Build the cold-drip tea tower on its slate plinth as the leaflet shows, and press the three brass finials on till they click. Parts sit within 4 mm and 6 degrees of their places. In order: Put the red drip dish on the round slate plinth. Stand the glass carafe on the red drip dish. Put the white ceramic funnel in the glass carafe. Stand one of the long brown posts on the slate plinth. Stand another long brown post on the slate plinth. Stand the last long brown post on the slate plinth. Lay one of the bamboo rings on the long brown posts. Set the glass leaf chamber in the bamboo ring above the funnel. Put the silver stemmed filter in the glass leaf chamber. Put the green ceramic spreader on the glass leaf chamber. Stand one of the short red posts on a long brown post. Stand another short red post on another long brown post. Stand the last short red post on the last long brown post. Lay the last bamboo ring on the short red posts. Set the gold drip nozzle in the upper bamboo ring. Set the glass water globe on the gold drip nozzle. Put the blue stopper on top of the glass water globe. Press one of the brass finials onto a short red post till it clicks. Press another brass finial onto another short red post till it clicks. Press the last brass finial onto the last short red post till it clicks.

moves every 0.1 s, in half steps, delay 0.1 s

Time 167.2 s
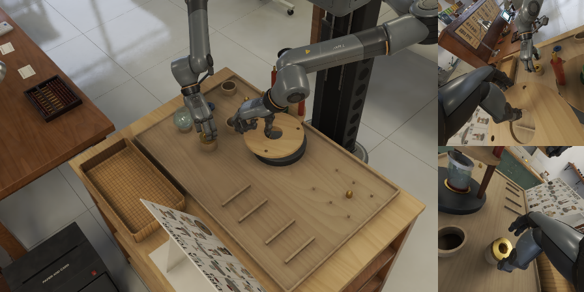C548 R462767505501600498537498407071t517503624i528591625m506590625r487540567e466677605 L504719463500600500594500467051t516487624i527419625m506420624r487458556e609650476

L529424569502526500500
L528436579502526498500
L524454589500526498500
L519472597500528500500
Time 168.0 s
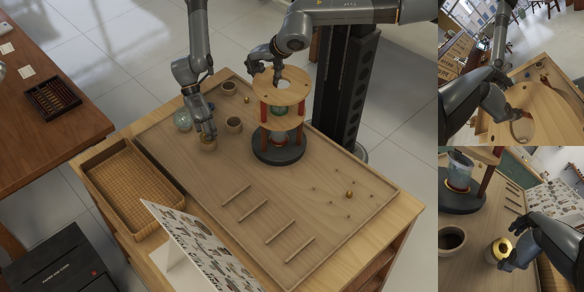C548 R462767505501600498537498407071t517503624i528591625m506590625r487540567e466677605 L513705499500600500577500436051t516487624i527419625m506420624r487458556e617644479

L507522564502516500500
L504518540502508500500
L503510518500504500500
hold
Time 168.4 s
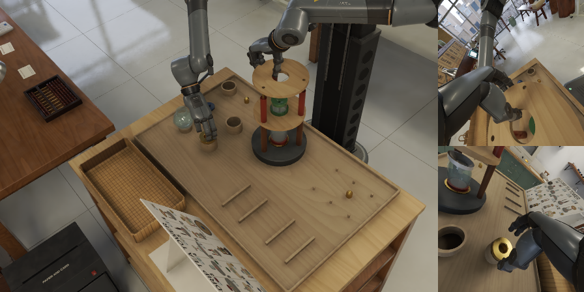C548 R462767505501600498537498407071t517503624i528591625m506590625r487540567e466677605 L514710511499600501570501428051t516487624i527419625m506420624r487458556e615646478

hold
L500498500500500498500
hold
Lt505463491m500519495r500499500
hold
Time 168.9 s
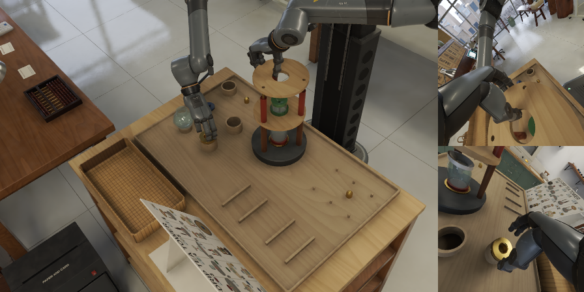C548 R462767505501600498537498407071t517503624i528591625m506590625r487540567e466677605 L514710511500600501570500428051t516487624i527419625m506420624r487458556e615646478

hold
L500504502498500500500
L500508502
L500506502498500500500
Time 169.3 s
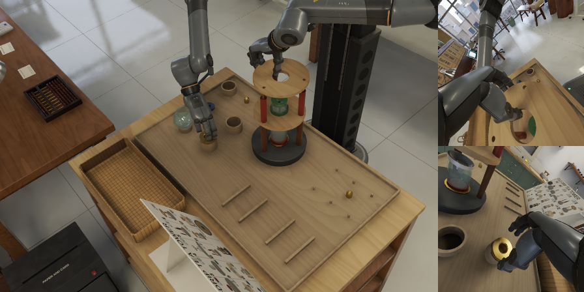C548 R462767505501600498537498407071t517503624i528591625m506590625r487540567e466677605 L514711511500600500570500428051t517488624i527420625m506420624r486457556e615646478

hold
L500500500
hold
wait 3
L500498500498500500500
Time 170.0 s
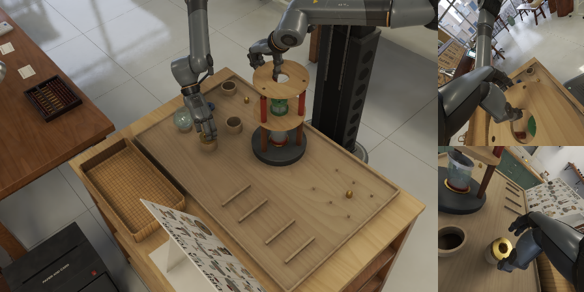C548 R462767505501600498537498407071t517503624i528591625m506590625r487540567e466677605 L514711511500600500570500428051t517488624i527420625m506420624r486457556e615646478

L498498500498502500500
hold
hold
hold
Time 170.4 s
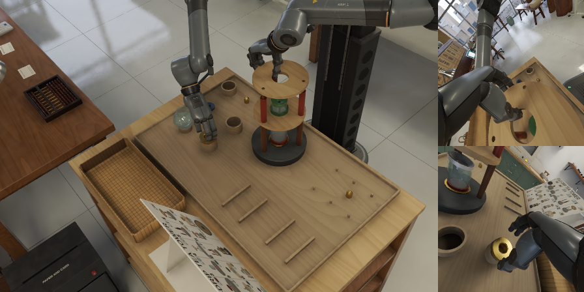C548 R462767505501600498537498407071t517503624i528591625m506590625r487540567e466677605 L514711511500600499569499428051t517488624i527420625m506420624r486457556e614646478

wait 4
L500506500
L502512500
Le498498500
L500502502
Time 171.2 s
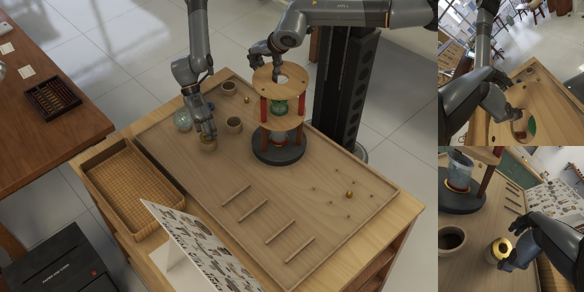C548 R462767505501600498537498407071t517503624i528591625m506590625r487540567e466677605 L514713511500600499569499428051t517488624i527420625m506420624r486457556e614647478

hold
hold
hold
R500518500 L502510500
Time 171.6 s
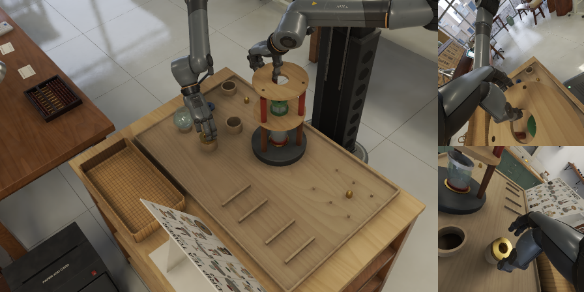C548 R462767505501600498537498407071t517503624i528591625m506590625r487540567e466677605 L514713511500600499569499428051t517488624i527420625m506420624r486457556e614646477

R500534500 L500522500
R502540502500502498500 L500524500
R500532500 L500518500
R500520502 L500510500
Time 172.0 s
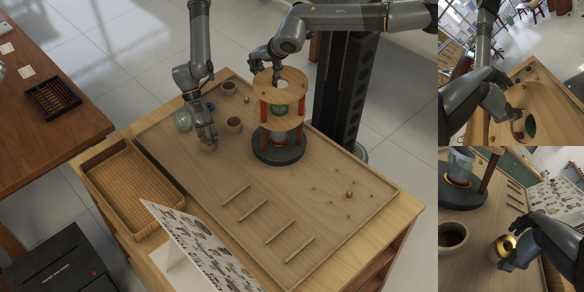C548 R462774506501600498537498407071t517503624i528591625m506590625r487540567e468682604 L514717511500600499569499428051t517488624i527420625m506420624r486457556e613648477

hold
hold
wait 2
Rt500504500i499495500m500495500 Lt501481497i499510499m500510498
Lt499500500i500501500m500501500
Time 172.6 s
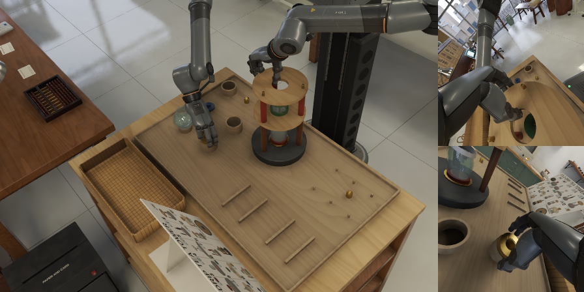C548 R462775506501600498536498407071t517503624i528590625m506590625r487540567e469684603 L514718511500600499569499428051t517488624i527420625m506420624r486457556e613648477

Ri499495500m500495500 Lt500501500i500499500m500499500
Rt500503500i500495500m500495500 Lt500501500i500498500m500498500
Rt500503500i500495500m500495500 Lt501500500i500497500m500498500
Rt500503500i500495500m500495500 Lt500501500i500497500m500497500
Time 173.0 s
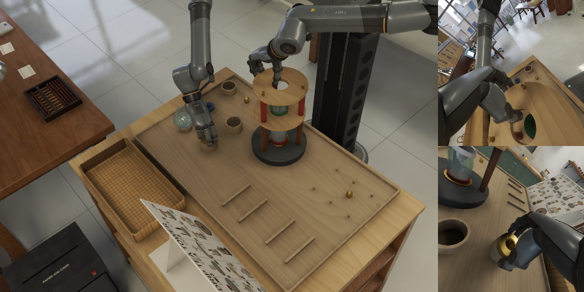C548 R462775506501600498536498407061t517506624i527585625m506585625r487540567e469684603 L514718511500600499569499428056t517491624i527418625m506418624r486457556e613648477

Rt500503500i500495500m500494500 Lt500508499i501492500m500491500r500501504
Rt500504500i500501500m500500499 L500500502t500511499i501488500m500487500r500503506
Rt500504500i500501500 Lt500508500i501492500m500491500r500503507
Rt500499500i500499500m500498500 Li500497500m500497500r500501506
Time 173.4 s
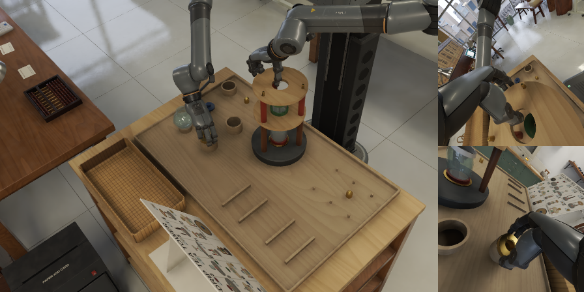C548 R463775505501600498536498407054t517510624i527581625m506581625r487540567e469684603 L514718511500600499569499428070t517497623i528410625m506410624r487458560e613648477

Rt500507499i500494499m500493499r500500499 Lr500500504
Rt501517498i499489499m500489498r500500497 Lt500499500r500500503
Rt501524497i499487499m500486497
Rr500500497
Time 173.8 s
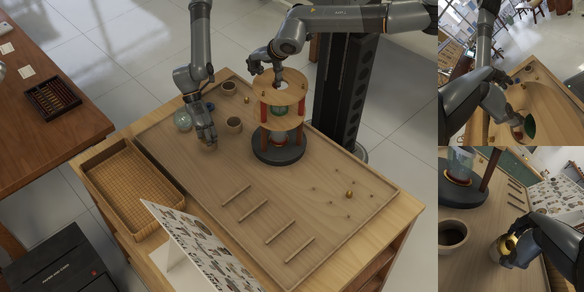C548 R463775505501600498536498407051t517512624i527580624m506580624r487540565e469684603 L514718511500600499569499428077t517500623i528407625m506407624r487460566e613648477

R498488500t502524496i499487498m500486497r500500497 L500490502
R498470500r500500497 L500474500
R500456500r500500497 L506466496
R500452502r500500497e482460511 L512470489
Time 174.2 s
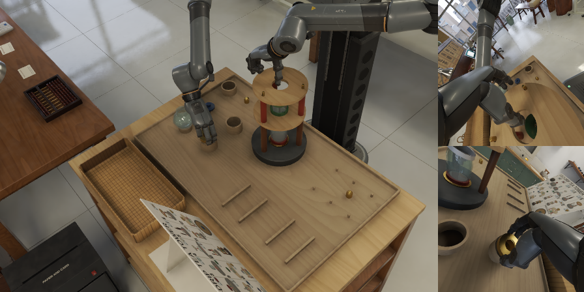C548 R462773505501600498537498407050t517512624i526579625m506579625r487540562e468682604 L514716511500600499569499428076t517500623i528407625m506407624r487460567e614648477

R504450502 L525474473
R504444500r500501497 L540472450
R514434501 L555472437
R530418505e481434521 L563472429502498500500
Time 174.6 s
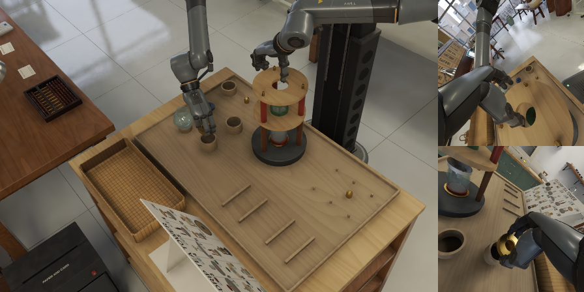C548 R463760506501600498536498407050t517512624i526579624m506579625r487541558e464671607 L520709503499600499569499428076t517500623i528407625m506407624r487460567e623642482

R546408508r500501499e485416517 L567478425502496498500
R556408509 L569486425500496498500
R558408507 L568500423
R558410505 L568514423500496498500
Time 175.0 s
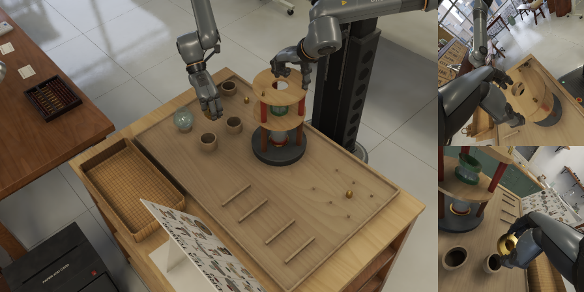C548 R471743507501600498536498407050t517512624i526579624m506579625r487542557e461657610 L533705489499600499571500429076t517500623i528407625m506407624r487460567e631636488

R554404499e506430510 L565528425
R552402498e510434506 L561544431500496498500
R550402494e512442503 L557558439
R550402490e512450503 L552568448500496500500
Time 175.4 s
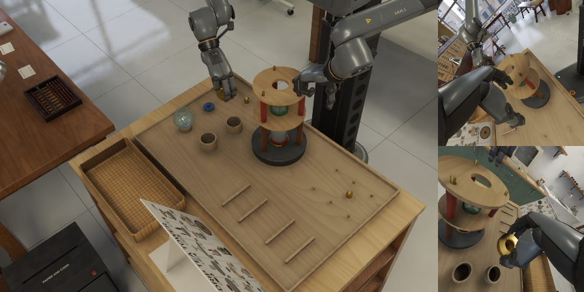C548 R485720507501600498536498407050t517512624i526579624m506579625r487542557e463639613 L549712471500600500573500431076t517500623i528407625m506407624r487460567e636635492

R555410487502498500500e516454495 L544578456
R563418485e521454487 L538584460498496500500
R577432482e525456479 L536590462
R593454484e529460471 L534592466500496500500
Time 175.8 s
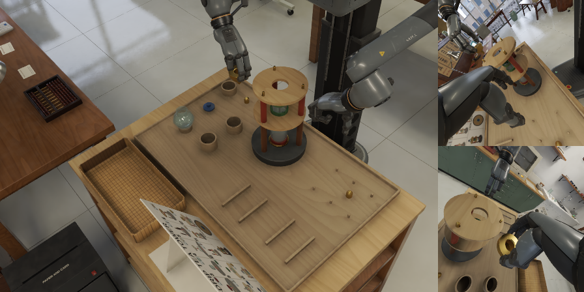C548 R497702505501600499537499407050t517512624i526579624m506579625r487542557e468629611 L558730462500600499575500433076t517500623i528407625m506407624r487460567e634639489

R602482487e530466465 L533592468
R600508493e530474463 L533592468500496498500
R582520496e526484465 L531592469
R556524499e519494473 L529592469498496500500
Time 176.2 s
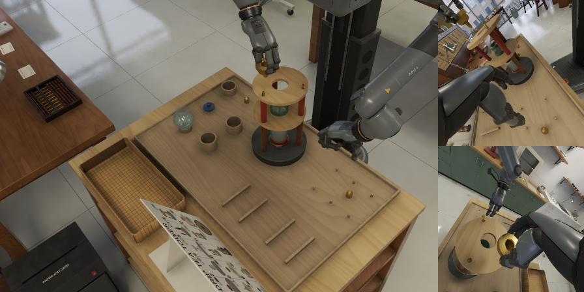C548 R516699502500600499537499407050t517512624i526579624m506579625r487542557e473624605 L565747455500600500576500435076t517500623i528407625m506407624r487460567e630645485

R528518501e509500486 L529588469498496500500e469548477
R510510502 L533586468500496500500
L527570471
R500498502 L521554479
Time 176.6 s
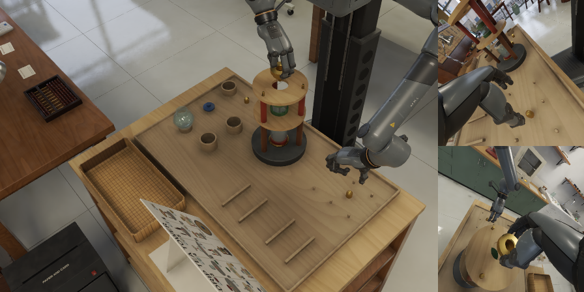C548 R524703502501600499537499407050t517512624i526579624m506579625r487542557e475623601 L572767448500600500578500437076t517500623i528407625m506407624r487460567e623656480

L513532485498498500500
hold
hold
hold
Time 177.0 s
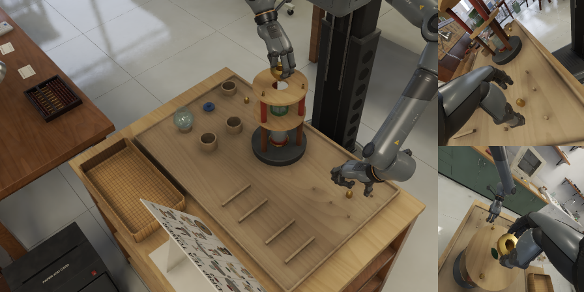C548 R524703502501600499537499407050t517512624i526579624m506579625r487542557e475623601 L575775445500600500578500438076t517500623i528407625m506407624r487460567e621663478

hold
L500500500
hold
R500502498 Lt500493500i500505500m500506500
R500506494 Lt500488500i499510500m500511500
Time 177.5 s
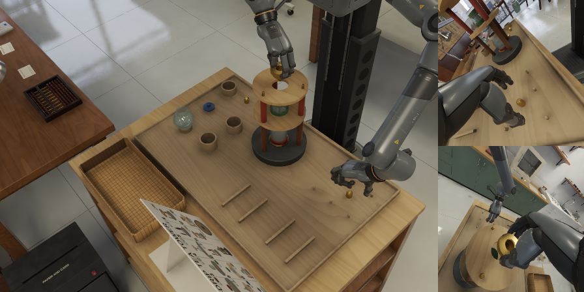C548 R524703502501600499537499407050t517512624i526579624m506579625r487542557e475623601 L575775445500600500578499438076t517500623i528407625m506407624r487460567e621663478

R500508494 Lt500487500i499511500m500512500
R500504498 Lt500488500i499511500m500512500
Lt500490500i499511500m500512500
Lt500501500i500500499m500501500
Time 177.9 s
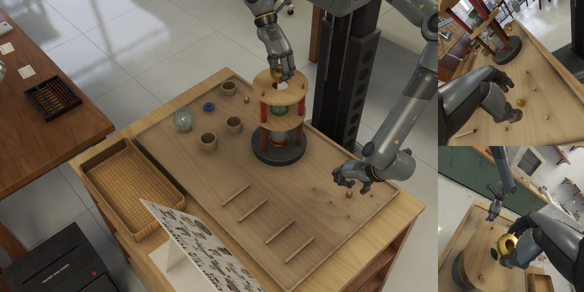C548 R524704501501600499537499407050t517512624i526579624m506579625r487542557e476624599 L575775445501600500578499438051t517487623i527418625m506419625r487460567e621663478

Lt500495499i500503499m500503499r500500499
Lt500501500i500503500m500502500r500500501
Lt500497500m500505500r500500501
Lt500497500i500504500r500500501
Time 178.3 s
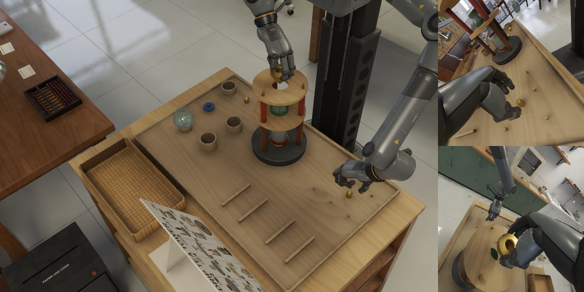C548 R524704501501600499537499407050t517512624i526579624m506579625r487542557e475624600 L575775445500600500578499438040t517482623i526425625m506426624r487460567e621663478

Lt500499500i500501500m500500501
Lt500491499i500505499m500504499r500500498
Lt500499500i500502500m500501500r500500499
R500502502 Lt500496500i500502500m500503499
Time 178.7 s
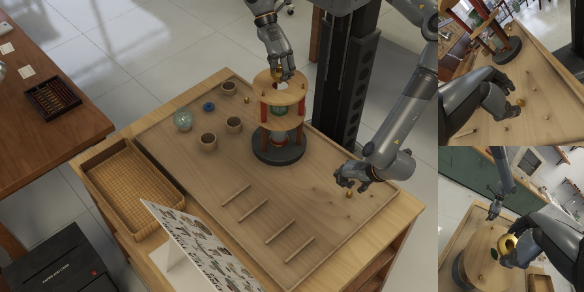C548 R524704501501600499537499407050t517512624i526579624m506579625r487542557e475624600 L575775445500600500578499438030t517476623i526429624m506430624r487460566e621663478

R500508502 Lt500502501i500499501m500499501r500500501
R500514502 Lm500499500
R500520502
R500526500 Lm500499500
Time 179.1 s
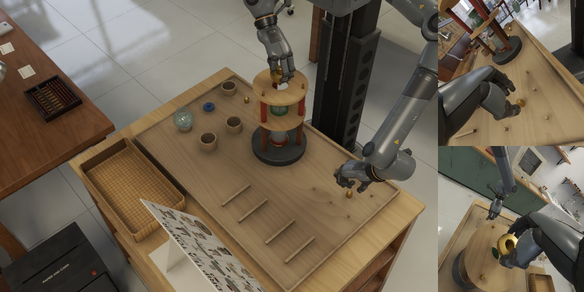C548 R524707502501600499537499407050t517512624i526579624m506579625r487542557e475625599 L575775445500600500578499438033t517478624i526428625m506429624r487460567e621663478

R500532500
R500530500
R500524502e500510492
R500514500e500504496
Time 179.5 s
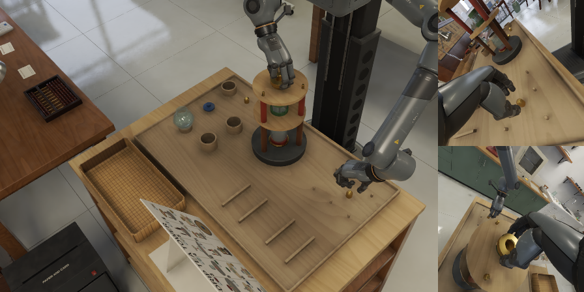C548 R524713501501600499537499407050t517512624i526579624m506579625r487542557e474628597 L575775445500600500578499438033t517478624i526428625m506429625r487460567e621663478

R500506500e500502498
hold
R500498502
hold
hold
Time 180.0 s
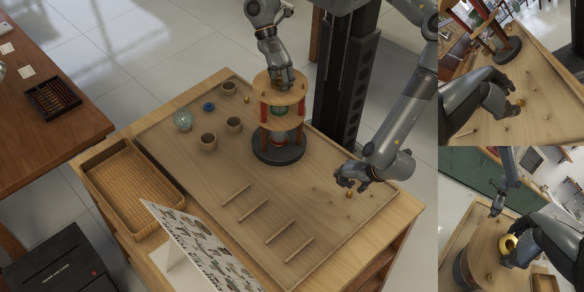C548 R524714502501600499537499407050t517512624i526579624m506579625r487542557e475629597 L575775445500600500578499438033t517478624i526428625m506429625r487460567e621663478

hold
R500500500t502513499i500494500m500494499
Rt499500500i500499500m500499500
Rt500499500i500501500m500501500
Rt500499500i500501500m500502500
Rt500499500i500502500m500502500
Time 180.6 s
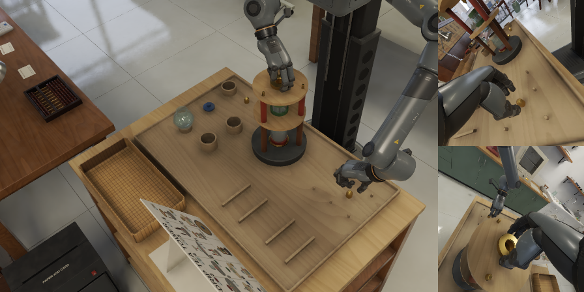C548 R524714501501600499537499407053t517510624i527580625m506580625r487542557e475629597 L575775445500600500578499438033t517478624i526428625m506429625r487460567e621663478

Rt500498500i500503500m500503500
Rt500492500i501509500m500509500r500499504
Ri501509500m500509500r500498506
Rt500495500r500498506
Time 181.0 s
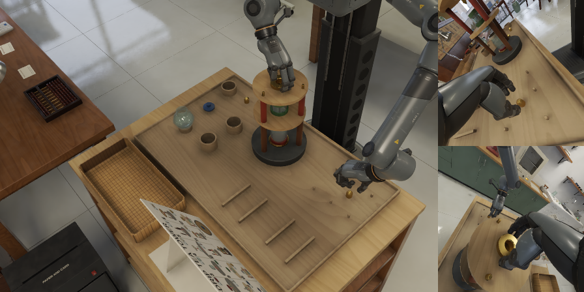C548 R524714501501600499537499407060t517507624i527584625m506584625r487542557e475629597 L575775445500600500578499438033t517478624i526428625m506429625r487460567e621663478

Rt500499500r500500506
R500492502r500500504
R500476502r500500503
R492466504
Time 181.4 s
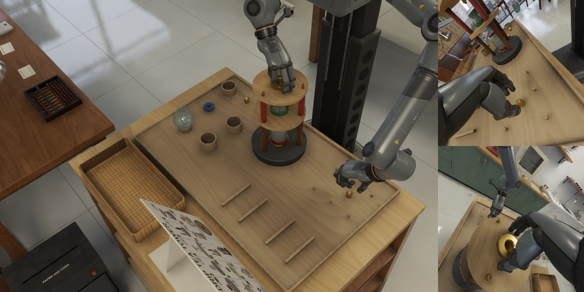C548 R524713502501600499537499407071t517502624i528590625m506591625r487540565e475628597 L575775445500600500578499438033t517478624i526428625m506429625r487460567e621663478

R478468509r500500501
R457470514
R429468515
R409478514
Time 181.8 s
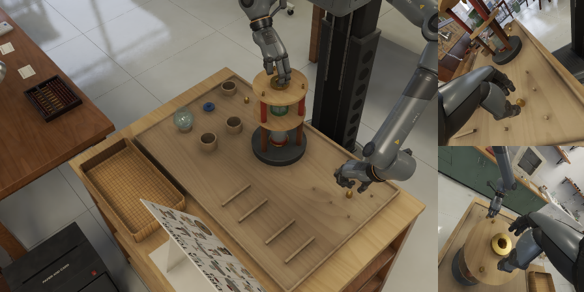C548 R519707503501600499537499407071t517502624i528590625m506591625r487540566e473625602 L575775445500600500578499438033t517478624i526428625m506429625r487460567e621663478

R400496511e472520539
R400518507500500500500e473532529
R406538506e475542521
R412554510e477546519
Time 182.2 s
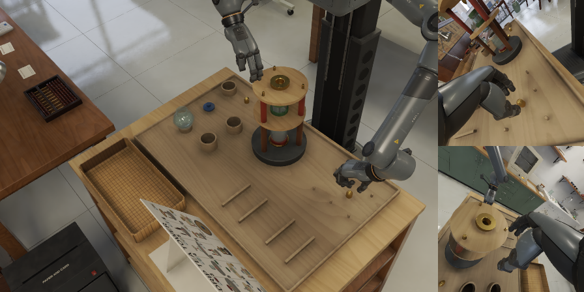C548 R496707505501600498537498407071t517502624i528590625m506591625r487540567e466632612 L575775445500600500578499438033t517478624i526428625m506429625r487460567e621663478

R415560514
R419564520
R423566526
R425566530
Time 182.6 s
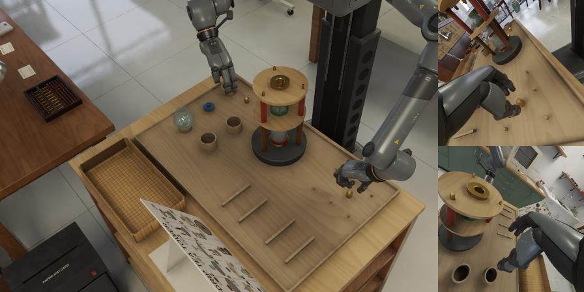C548 R480718508501600499537498407071t517502624i528590625m506591625r487540567e462640615 L575775445500600500578499438033t517478624i526428625m506429625r487460567e621663478

R425568532
R427568533e491544520
R430566535
R430566537
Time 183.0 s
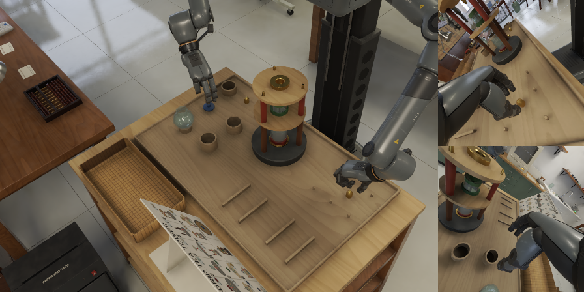C548 R464733515501600498537498407071t517502624i528590625m506591625r487540567e459652619 L575775445500600500578499438033t517478624i526428625m506429625r487460567e621663478

R430566539
R432564541
R434562541
R446552535e502538504
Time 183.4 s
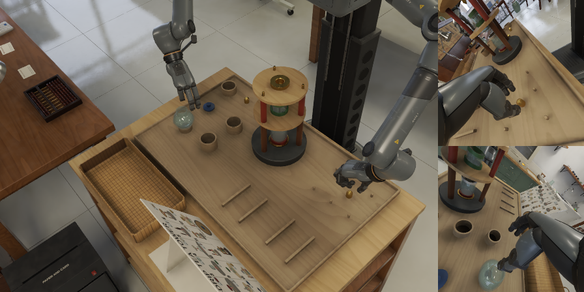C548 R447749524501600498537498407071t517502624i528590625m506591625r487540567e458666624 L575775445500600500578499438033t517478624i526428625m506429625r487460567e621663478

R461540526e504524504
R479524515e502514498
Re502506502
hold
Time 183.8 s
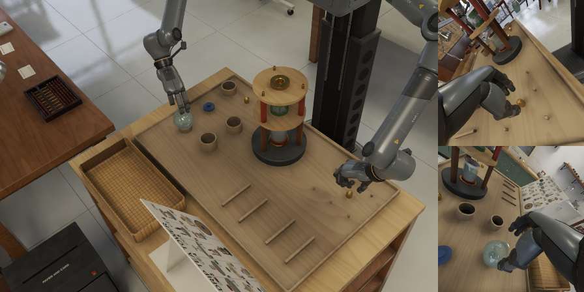C548 R439757529501600498537498407071t517502624i528590625m506591625r487540567e459670624 L575775445501600500578499438033t517478624i526428625m506429625r487460567e621663478

hold
hold
R500518498t500504500i500495500m500495500
R500538498498500502500
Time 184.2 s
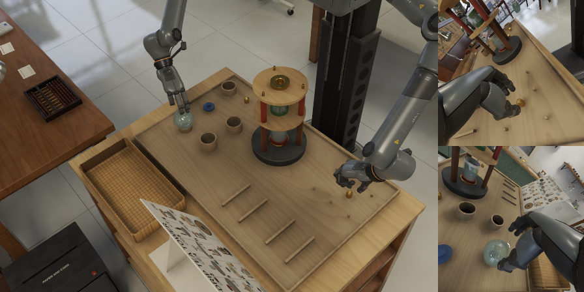C548 R439757529501600498537498407071t517502624i528590625m506591625r487540567e459671624 L575775445500600500578499438033t517478624i526428625m506429625r487460567e620662478

R500544500i500495500m500495500
R500536500t500504500
R500520500t500502500i500498500
Rt500510500i500494500m500495499r500500498
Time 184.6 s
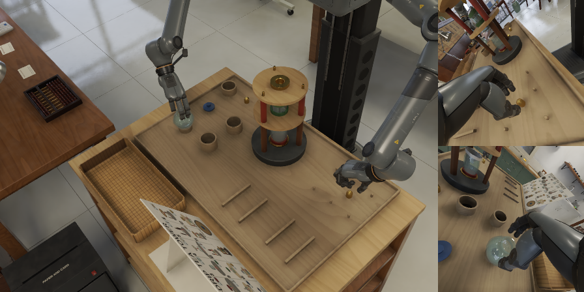C548 R439765528500600497537498407062t517506624i527585625m506585625r487540567e460676623 L575775445501600500578499438033t517478624i526428625m506429625r487460567e620662478

Rt500499500i500499500m500499500r500500501
Rt500500499i500501500m500501500r500500501
Rt500497500r500500501
R498500502i500502500
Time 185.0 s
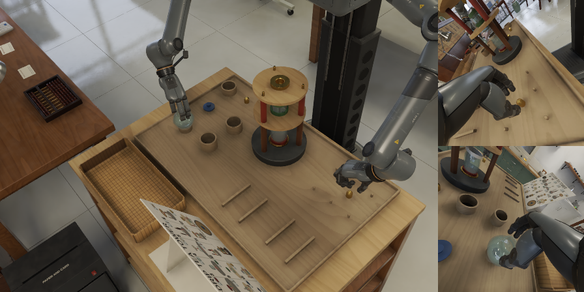C548 R440765528500600497537498407058t517509624i527583625m506584625r487540567e461676622 L575775445500600500578499438033t517478624i526428625m506429625r487460567e620662478

Rt500503500i500497500m500497500
Rt500505500i500495500m500495500
Rm500495500
Rt500504500i500495500m500495500
